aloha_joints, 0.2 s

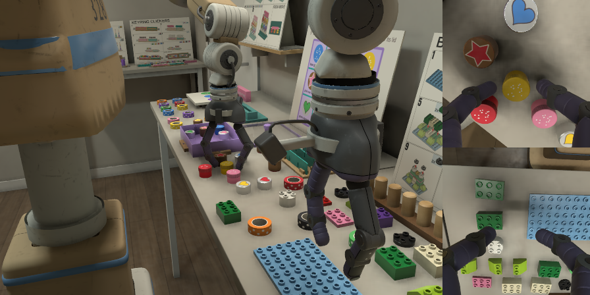R joints 108 51 -123 124 -68 -1 69, 312 -331 117, 0 0 -100, 0 100 0, 43, tips 0 -30 146, 0 29 146. L joints 85 20 -114 102 -66 -10 -47, 334 176 25, 0 0 -100, 79 -62 0, 43, tips 0 30 146, 0 -29 147. Torso joints 589. Base. Camera 111 -656 363, 23 91 -33, 96 -26 -5
[1.486, 0.346, -1.987, 1.786, -1.152, -0.179, -0.816, 0.34, 0.000, 0.030, 0.146, 0.000, -0.029, 0.147, 1.889, 0.896, -2.151, 2.156, -1.184, -0.022, 1.200, 0.34, 0.000, -0.030, 0.146, 0.000, 0.029, 0.146, 0.589, 0.000, 0.000, 0.000]

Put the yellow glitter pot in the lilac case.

[1.486, 0.347, -1.987, 1.788, -1.152, -0.180, -0.815, 0.28, 0.000, 0.025, 0.146, 0.000, -0.024, 0.147, 1.889, 0.896, -2.151, 2.156, -1.184, -0.022, 1.200, 0.34, 0.000, -0.030, 0.146, 0.000, 0.029, 0.146, 0.589, 0.000, 0.000, 0.000]
